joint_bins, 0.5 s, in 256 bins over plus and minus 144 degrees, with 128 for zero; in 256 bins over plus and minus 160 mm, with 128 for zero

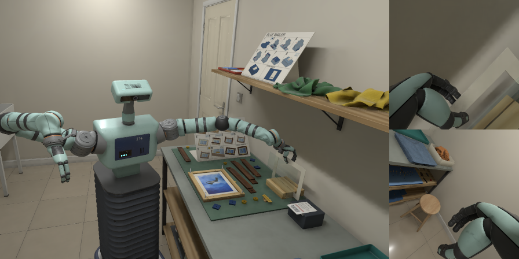R joints 65 119 -31 123 128 -79 57, 408 -356 1153, 0 0 -100, 100 3 0, 33, tips 13 17 105, 20 62 105, 6 62 105. L joints 87 86 -91 48 81 -69 91, 530 756 1028, 6 25 -97, -23 -94 -26, 24, tips 13 -21 105, 20 -58 105, 5 -58 105. Torso joints 218. Base. Camera 1328 -421 1635, -79 52 -33, 54 84 5

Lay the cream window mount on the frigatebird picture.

128 128 128 128 128 128 128 103 128 128 128 128 128 128 128 128 128 128 128 128 128 128 128 128 17 128 122 128 128 134 128 128 134 128 128 128 128 128
